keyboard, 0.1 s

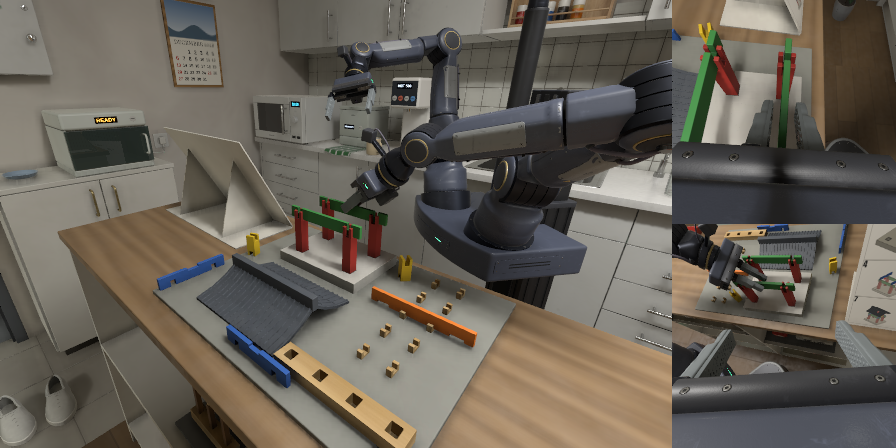R 34 68 975, -17 66 -74, -91 19 38, 110. L 37 251 717, -55 69 48, 65 0 76, 23. Base. Camera 1269, 0 38 92, 100 -1 0

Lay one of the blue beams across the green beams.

L> d3 r5 s4
